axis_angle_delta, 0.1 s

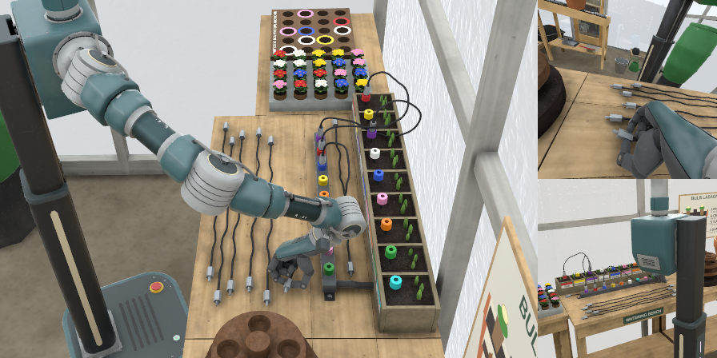R 341 -496 18, -26 -26 -93, -70 71 0, 4, tips 17 31 106, 19 57 106, 6 43 73, -10 40 65, -21 39 59. Base. Camera -40 -1353 1192, 28 69 -67, 92 -40 -3

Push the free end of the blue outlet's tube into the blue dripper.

position: 0.8 0.9 3.0; rotation: -0.17 0.52 -0.84 0.2; gripper: 0.0; thumb: 0.1 0.8 -0.3; index: 0.1 -0.7 -0.3; middle: 0.0 0.0 -0.3; ring: 0.0 0.0 -0.3; little: 0.1 0.0 -0.3
base: 0.0 0.0 0.0
